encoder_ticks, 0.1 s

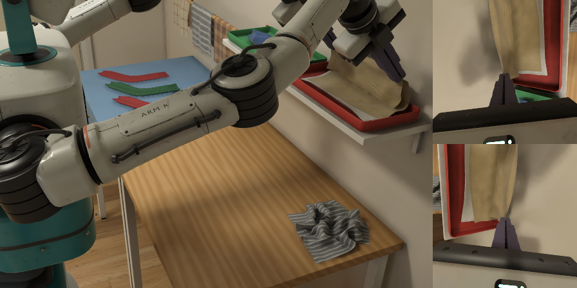R joints 106 6 -82 41 -107 71 -56, 764 -87 1184, 67 7 -74, 74 2 67, 2. L joints 112 14 -98 49 -96 67 -51, 756 135 1183, 67 -3 -74, -74 -2 -67, 2. Torso joints 371. Base. Camera 86 -823 1554, 31 81 -50, 93 -36 0
3251,2122,1111,2513,825,2852,1407,2,3321,2209,935,2608,961,2806,1463,2,371,0,0,2048

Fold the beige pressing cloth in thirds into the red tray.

3246,2149,1108,2568,822,2859,1437,5,3324,2229,928,2658,950,2805,1493,0,371,0,0,2048
